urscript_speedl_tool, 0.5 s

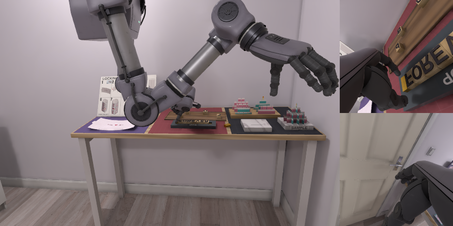R 278 107 479, 32 95 -2, 62 -23 -75, 96, tips 15 -12 123, 26 105 124, 5 106 125, -16 106 122, -40 102 103. L 18 414 1242, -41 91 12, -4 11 -99, 28, tips 15 -17 125, 23 -75 126, 5 -44 74, -11 -40 66, -27 -38 59. Base. Camera 462, -2 29 96, 100 6 0

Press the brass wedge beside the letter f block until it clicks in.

speedl(in_tool([0.000, 0.000, 0.000, 0.00, 0.00, 0.00]), a=5) # right
rq_move(0) # right
set_thumb([0.000, 0.000, 0.000]) # right
set_index([0.000, 0.000, 0.000]) # right
set_middle([0.000, 0.000, 0.000]) # right
set_ring([0.000, 0.000, 0.000]) # right
set_little([0.000, 0.000, 0.000]) # right
speedl(in_tool([0.011, -0.008, 0.023, 0.00, 0.00, 0.00]), a=5) # left
rq_move(184) # left
set_thumb([0.000, -0.003, -0.001]) # left
set_index([-0.001, -0.001, 0.000]) # left
set_middle([0.000, -0.001, 0.000]) # left
set_ring([0.000, 0.001, 0.001]) # left
set_little([0.001, 0.002, 0.003]) # left
set_base([0.000, 0.000, 0.000])
